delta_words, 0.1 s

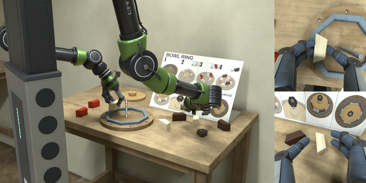R 260 529 1365, 22 57 79, 97 -3 -25, 47, tips 0 -33 145, 12 31 147, -12 31 147. L -106 524 1462, 16 93 33, 83 6 -56, 21, tips 0 20 145, 12 -19 146, -12 -18 146. Base. Camera 600, 0 31 95, 100 0 0

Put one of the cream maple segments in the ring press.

R right 0 close 1t500500500i500500500m500500500 L down 10 tipnear 1 close 15t500490497i500509497m500509497 B500500500
